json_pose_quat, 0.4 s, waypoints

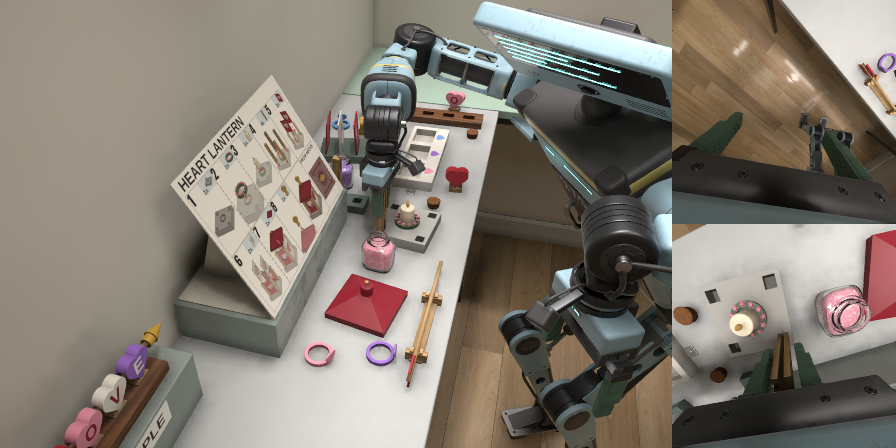R 489 -186 89, 0 0 -100, 60 80 0, 30. L 418 436 268, 0 0 -100, 0 -100 0, 110. Base. Camera 803 856 889, -16 -77 -61, -97 22 -3
{"right": {"position": [0.489, -0.186, 0.089], "rotation": [0.000, 0.316, 0.949, -0.002], "gripper": 0.030}, "left": {"position": [0.418, 0.436, 0.268], "rotation": [0.000, -1.000, -0.001, 0.000], "gripper": 0.110}, "base": [0.000, 0.000, 0.000]}

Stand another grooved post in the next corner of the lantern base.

{"right": {"position": [0.496, -0.203, 0.180], "rotation": [-0.011, 0.396, 0.918, 0.003], "gripper": 0.033}}
